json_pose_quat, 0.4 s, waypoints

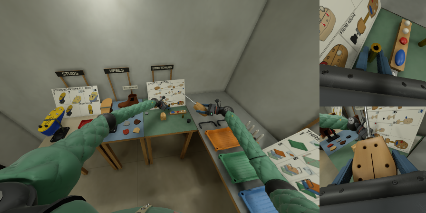R 888 -242 185, 39 88 -27, 91 -40 0, 88. L 1023 32 34, 40 -70 -60, -87 -50 0, 21. Base. Camera 150 9 825, 74 11 -67, 14 -99 0
{"right": {"position": [0.888, -0.242, 0.185], "rotation": [0.330, -0.668, -0.434, -0.506], "gripper": 0.088}, "left": {"position": [1.023, 0.032, 0.034], "rotation": [0.226, 0.774, -0.448, 0.386], "gripper": 0.021}, "base": [0.000, 0.000, 0.000]}

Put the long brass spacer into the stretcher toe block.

{"right": {"position": [0.888, -0.242, 0.186], "gripper": 0.078}, "left": {"position": [1.023, 0.032, 0.035], "rotation": [0.224, 0.772, -0.449, 0.389], "gripper": 0.000}}
